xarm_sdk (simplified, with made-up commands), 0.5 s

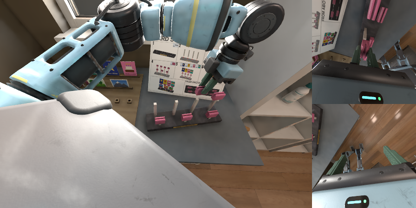R 375 -270 287, 1 1 -100, -1 -100 -1, 110. L 524 75 196, -15 14 -98, -69 -72 0, 19. Base. Head 38 54. Camera 191 45 480, 46 36 -81, 61 -79 0
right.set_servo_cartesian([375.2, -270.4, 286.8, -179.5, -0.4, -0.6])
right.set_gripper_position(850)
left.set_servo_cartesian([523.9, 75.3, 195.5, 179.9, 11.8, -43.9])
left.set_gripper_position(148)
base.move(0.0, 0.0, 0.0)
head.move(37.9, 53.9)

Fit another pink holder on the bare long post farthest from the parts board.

right.set_servo_cartesian([375.0, -270.4, 286.8, -179.5, -0.4, -0.6])
left.set_servo_cartesian([523.9, 75.2, 162.7, 180.0, 11.8, -42.2])
left.set_gripper_position(1)
base.move(-0.1, -0.1, 0.0)
